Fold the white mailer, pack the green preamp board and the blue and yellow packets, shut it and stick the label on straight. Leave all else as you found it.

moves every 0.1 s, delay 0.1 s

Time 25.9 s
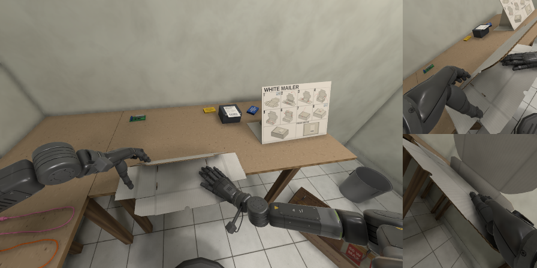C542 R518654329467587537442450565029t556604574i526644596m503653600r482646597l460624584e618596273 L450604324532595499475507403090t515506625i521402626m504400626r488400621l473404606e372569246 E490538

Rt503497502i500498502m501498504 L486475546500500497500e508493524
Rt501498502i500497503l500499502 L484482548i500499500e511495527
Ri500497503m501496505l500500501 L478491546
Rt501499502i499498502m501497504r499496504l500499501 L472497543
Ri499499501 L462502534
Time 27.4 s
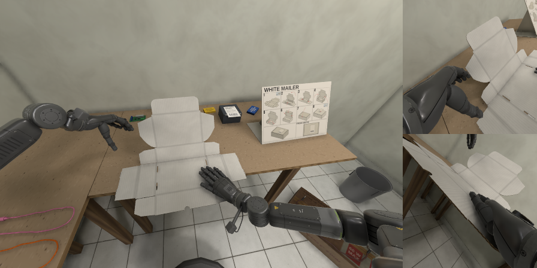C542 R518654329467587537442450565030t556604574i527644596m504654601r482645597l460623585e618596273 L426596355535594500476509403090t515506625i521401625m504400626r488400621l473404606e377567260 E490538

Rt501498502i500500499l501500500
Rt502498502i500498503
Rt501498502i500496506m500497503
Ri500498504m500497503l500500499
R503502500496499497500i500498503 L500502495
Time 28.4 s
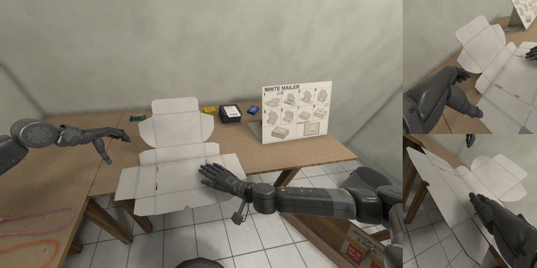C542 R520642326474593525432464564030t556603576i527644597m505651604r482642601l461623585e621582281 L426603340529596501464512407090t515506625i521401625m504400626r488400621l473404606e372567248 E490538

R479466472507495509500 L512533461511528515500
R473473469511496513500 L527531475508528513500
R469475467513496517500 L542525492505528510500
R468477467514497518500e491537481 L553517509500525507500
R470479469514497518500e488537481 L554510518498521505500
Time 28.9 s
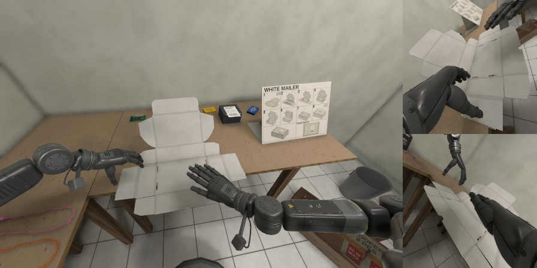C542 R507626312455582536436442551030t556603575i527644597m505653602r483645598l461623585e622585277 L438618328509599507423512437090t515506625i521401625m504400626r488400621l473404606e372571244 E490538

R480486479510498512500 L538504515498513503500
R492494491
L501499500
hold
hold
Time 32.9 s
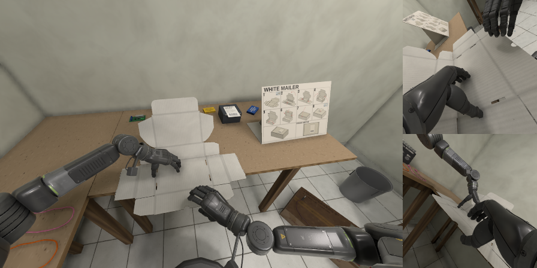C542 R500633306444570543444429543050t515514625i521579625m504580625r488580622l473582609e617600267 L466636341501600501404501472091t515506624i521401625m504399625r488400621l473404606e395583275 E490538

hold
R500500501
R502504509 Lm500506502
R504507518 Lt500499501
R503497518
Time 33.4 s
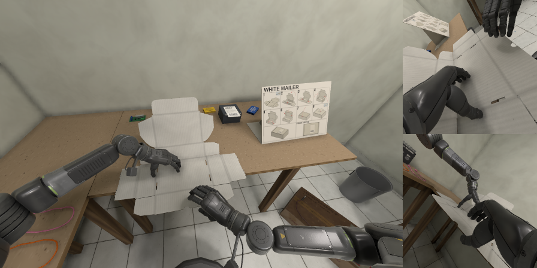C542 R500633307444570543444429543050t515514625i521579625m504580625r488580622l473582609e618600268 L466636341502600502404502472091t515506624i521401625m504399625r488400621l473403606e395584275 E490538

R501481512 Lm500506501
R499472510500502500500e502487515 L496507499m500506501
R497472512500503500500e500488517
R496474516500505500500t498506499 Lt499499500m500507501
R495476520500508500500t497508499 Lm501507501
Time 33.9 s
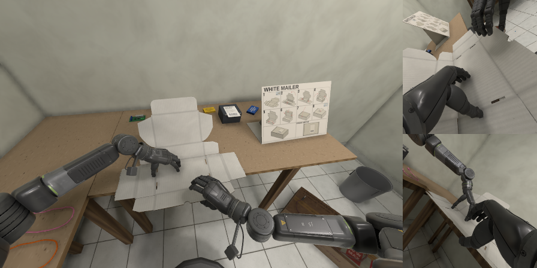C542 R501626313444571544445429544056t517508625i521579625m504580625r488580622l473582609e618596272 L466635341501600502404502472090t516506624i521401625m503400626r488400621l473403606e395583275 E490538

R494480524499510498500t497510499
R493484527497511496500t497510500
R493489530495511495500t497511500 Lt498499500
R493493530494510494500t498512499e479496529 Lm502506500
R493499529493510493500 Lm503505500
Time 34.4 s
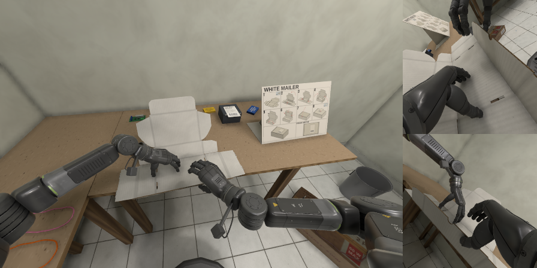C542 R499618325455575549450433556054t514511624i521579625m504580625r488580622l473582609e612595282 L465635341502600502404502471089t515506624i521401625m503402625r488400621l473403606e395584275 E490538

R493504527493509493500t500511499
R494512521493506494500 Lm503502501
R495518515494502495500
R497516507496500497500t501504500 Lt500498501m502500502
R499508503498500499500t501501500
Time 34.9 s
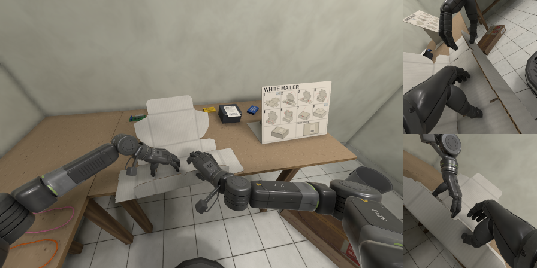C542 R497622335469584544451446568044t514520624i521579625m504580625r488580622l473582609e604594292 L465635341501600502404502471088t515506624i521401625m504404625r488400621l473403606e395583275 E490538

Rt501499501 Lm502499501
Rt500497501 Lm502499501
Rt500497501 Lm502498501
Rt500497500 Lm502497501
R500494505502496501500t499497500 L499506497t500500499m501497501
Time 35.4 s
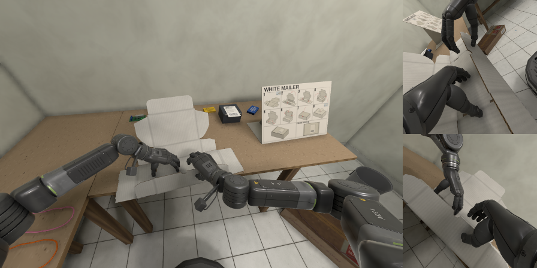C542 R497623336469585542451448570046t515518624i521579625m504580625r488580622l473582609e604594292 L465635341501600502404502471087t515505625i521401625m504403625r488400621l473403606e395583275 E490538

R502482511505492503500t499497500 L499504497
R512470513502491502500e521468503 L499502497m501496501
R524464511496494498500e526453504 L499500498t500502500
R534476520488500493500t498504500e522449506
R539497535482508489500e510458509
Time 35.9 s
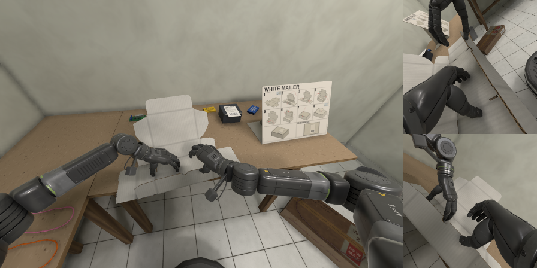C542 R502613339465585540445447564053t516512625i521579625m504580625r488580622l473582609e611583293 L465635341501600501404501471089t515505624i521401625m504400626r488400621l472403606e395583274 E490538

R540513546479513487500t500501500e499467514 L500500498m501500500
R541517550478514486500e492474516 L500500498
R541518551478514486500
R541518550478514486500 Lm500501499
R535521542480513488500
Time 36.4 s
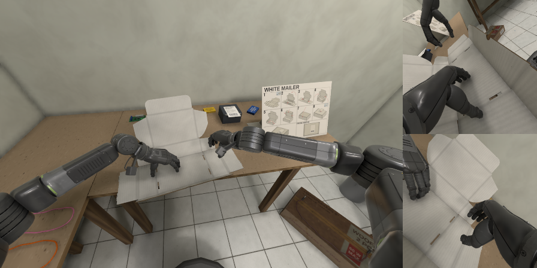C542 R523619361490599511452485586050t515515625i521579625m504580625r488580622l473582609e611567299 L465635341501600501404501472091t515506624i521401625m505399626r488400621l472402606e395583274 E490538

R527525532485510490500
R517530519491506493500
R508532506
R503525495500502499500 Lm500502500
R503512488501503500500 Lm500502501
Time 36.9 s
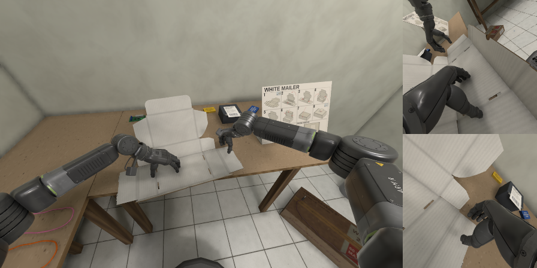C542 R535632374504599488465512593050t515515625i521579625m504580625r488580622l473582609e601568306 L465635340500600500404501472091t515506624i521401625m504399625r488400621l472402606e395583274 E490538

R505503484500504500500e509499494 Lm500502501
R506503482499504500500e510498494
R506503482499504500500
R506503482499504500500m500499501
R506503482499504500500 Lm499500500
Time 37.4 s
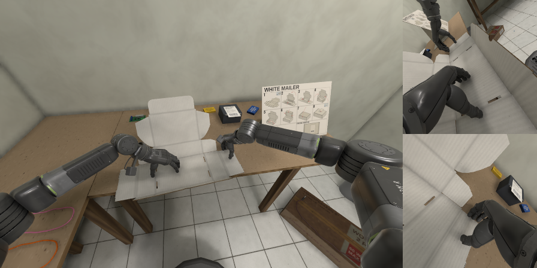C542 R537635368503599490470511595050t515515625i521580626m504580625r488580622l473582609e605568303 L465635340501600500404501472089t515506624i521401625m505402625r488400621l472402606e395583274 E490538

R506502482499504500500 Lm499499500
R504495487498503499500i500498500 L500503499
R502484494 L500507499m499499500
R500474501 L500507499
R499470504 L499507499m499498501
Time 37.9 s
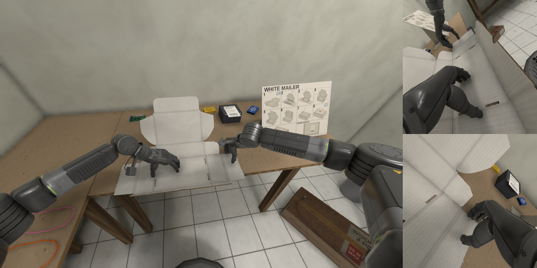C542 R539632362503599489475512596049t515515625i521579626m504579626r488580622l473582609e609568301 L465635341501600501404501472089t515506624i521401625m505402625r488400621l472402606e395583274 E490538

R499478503i500501500 Lt501499500
Lm498497501
Lt501498500
R499499500 Lm498496501
hold
R499500504499498504500t500504500i500496500m500495500r500496500l500497500
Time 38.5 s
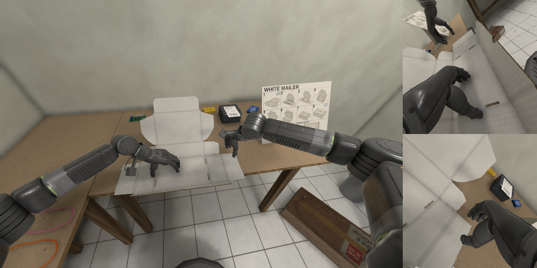C542 R539624364503599488475512596049t515515625i521579626m504579626r488580622l473582609e609565301 L465636341501600501404502472090t515507624i521401625m504402625r488400621l472402606e395584274 E490538

R499503516496491515500t500505500i500495500m500494500r500495500l500496500 Lt501497501m498495501
R498506527493484524500t500505500i500495500m500494500r500495500l500496500
R498507533492482529500t500502500i500498500m500499500r500496500l500496500 Lm498495501
R495506532493483528500t501511498i500494499m500497499
R484506521496487522500t500502499i500498499m500499499
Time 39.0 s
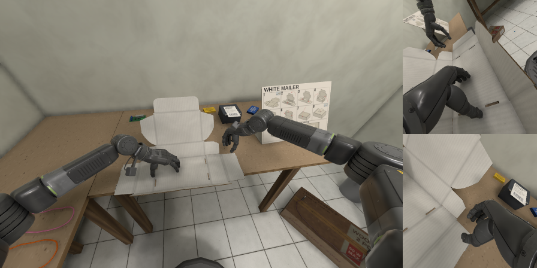C542 R537626372480595478455511589039t515519625i521574626m504573626r488574622l473577609e608569301 L465636341501600501404502472089t515506624i521401625m504402625r488400621l472402606e395584274 E490538

R472505504499491514500t501510498i500494499m500496499 Lm498494501
R472500486503491510500t500496501i500501501m500501501e497510499 Lt501497501
R481494474507489509500i500502501m500501501
R490490466512485509500m500502500 Lm498495501
R491486462516482508500 Lm498496501
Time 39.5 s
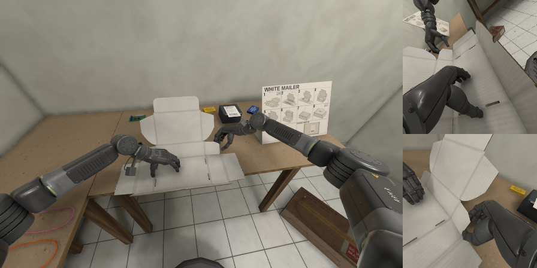C542 R527627372461587472437497578033t515523624i521572626m504572626r488573622l473575609e603576302 L465635341502600501404502472090t516506624i521401625m504400625r488400621l472402606e395583274 E490538

R486486462520484502500
R479486465522487497500 Lm498496501
R472491472520485494500i501500500
R469499482515481492500
R468507495509477491500e471502523 Lm499497500
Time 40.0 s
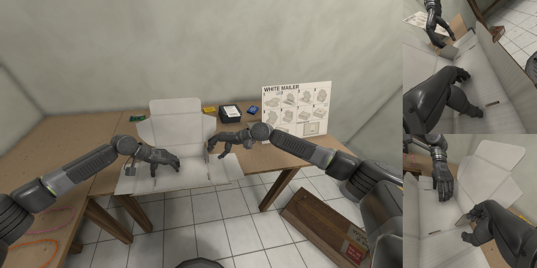C542 R519621356465593491419475553036t515521625i521572626m504572625r488573622l473575609e611577295 L465635341502600502404502472090t515506625i521401625m503400626r488400621l472402606e395584274 E490538

R468513504505476491500e460504529
R468518513501476492500e449507530
R474520515498479494500e447508526
R497510503499483496500 Lt500497500
R525501486502487499500 Lm499498501
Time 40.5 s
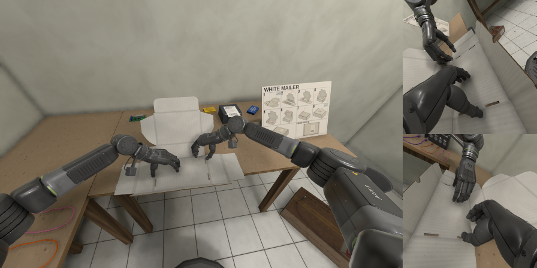C542 R504628358482598488403483515036t515521625i522573626m504572625r488573622l473574609e591580308 L465636341501600501404502472090t515506625i521401625m504400625r488400621l472402606e395584274 E490538

R545496476505491503500
R552496473506493508500
R558499470507496516500 Lm499499501
R562501466508499522500e561505440
R563499462506501522500e556496438 Lm499499501
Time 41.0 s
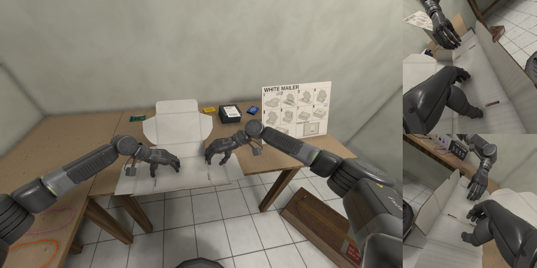C542 R524628348474596493404474498036t515521625i522573626m504572625r488573622l473575609e608582296 L465636341502600501404502472090t515506624i521401625m504400625r488400621l472402606e395584274 E490538

R556498458504501518500
R538507450505500512500 Lm499499501
R520520442507500507500 Lt500497501
R501526443509500503500
R488526452510500502500 Lm500499500
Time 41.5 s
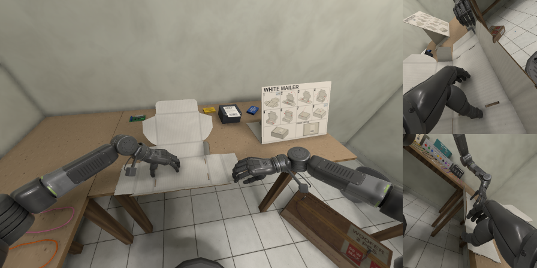C542 R545631325449586504414450494036t515521625i522573626m504572625r488573622l473575609e630577268 L465636341502600502404502472090t515506624i521401625m503400625r488400621l472402606e395584274 E490538

R477515477507500501500e500504495
R473502504503500500500e492513510 Lt500497501
R477490525500499500500e488514520 Lm501500501
R484485533497499499500
R485483536497499496500l499500500
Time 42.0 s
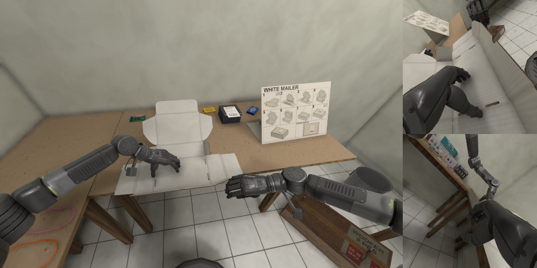C542 R536637317448584512415449489036t515521625i522573626m504572625r488573622l473575609e630579266 L465636341501600501404501471090t515506625i521401625m503400625r488400621l472402606e395584275 E490538

R480485534499498493500
R472489528503498487500
R464492519506499480500
R458494509508501477500 Lm500500501
R457496501510503478500 Lt500497500
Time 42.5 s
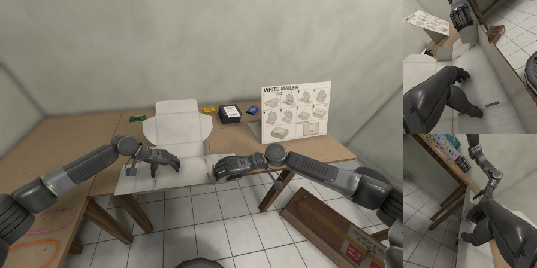C542 R525631332463592512408465485036t515521625i522573626m504572625r488573622l472575609e621581282 L465636341501600501404502471090t515506625i521401625m504400625r488400621l472402606e395584274 E490538

R462502490511504484500i499500500
R469506482511503490500
R482506485507502496500
R493502493i500502500 Lm500501502
hold
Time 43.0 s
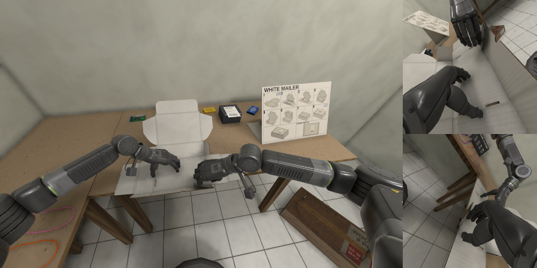C542 R510632328487595528401490486035t515521625i520571625m504572625r488573622l472575609e612580294 L465636341501600501404502472090t515506624i521401625m504400625r488400621l472402606e395584275 E490538

Ri501502500
Ri501502500 Lm500501501
hold
hold
hold
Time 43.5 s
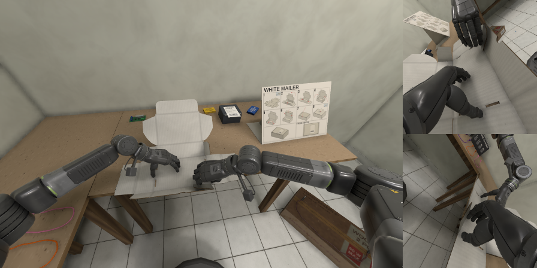C542 R510632328487595529401490487036t515521625i521572625m504572625r488573622l472575609e612581293 L465636341502600502404502472090t515506624i521401625m504400626r488400621l472402606e395584274 E490538

R500501498
R500503496
Ri501502501e501498501
R501500499498500500500 Lt499497501m500502501
R503485509492500500500
R505468519485501502500
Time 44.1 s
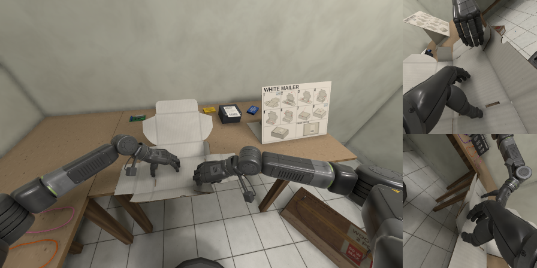C542 R510632327486595528401490487036t515521625i521572625m504572625r488573622l472575609e612580293 L465635341502600502404502471090t515506624i521401625m504400625r488400621l472402606e395584274 E490538

R507455526481502504500
R511455528481504505500i500499500
R523466530486512510500
R535480533490521515500 Lm500501500
R541495534491527516500
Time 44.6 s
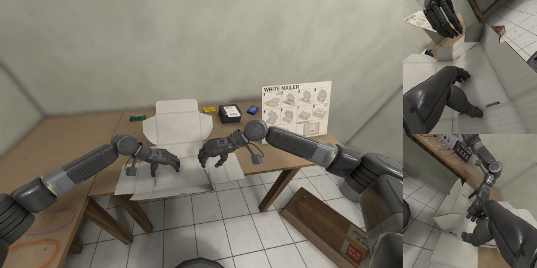C542 R515614338479598503402479498036t515521625i522573626m504572625r488573622l472575609e612573296 L465635341502600501404502471089t515505625i521401625m504400625r488400621l472402606e395584274 E490538

R536502534490527513500
R521508532485523508500 Lm500502501
R506511530479517503500e489501512
R495513527476513500500
R491513525475510498500
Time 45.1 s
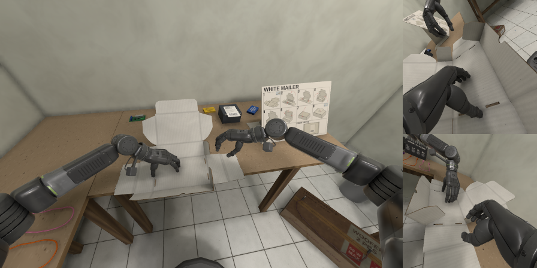C542 R528615354461592493416467543036t515521625i522573626m504572625r488573622l472575609e617575290 L465636341501600501404501471090t515506625i521401625m504401625r488400621l472402606e395584275 E490538

R488514522476509497500 Lt500497500
R485511517480508496500
R479502503496502495500
R475493488512495494500 Lm500502502
R473492482519487494500 Lt499497501
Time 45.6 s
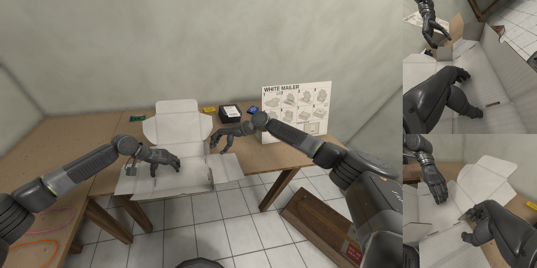C542 R522621362462587468422489562036t515521625i522573626m504572625r488573622l472575609e605576301 L465636341501600501404502472090t515506624i521401625m504401625r488400621l472402606e395583274 E490538

R473498485516481495500
R471508494511477496500e473503517
R469516502507476496500
R470522509503478496500
R473523511500480497500
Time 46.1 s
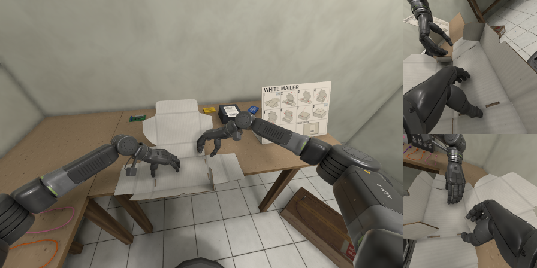C542 R509623358478596481406484531036t515521625i522573626m504572625r488573622l472575609e596576307 L465636341502600502404502471090t515506624i521401625m504401626r488400621l472402606e395584274 E490538

R483515508499488498500
hold
Rl500501500
R501499499500500500500 Lm499502501
hold
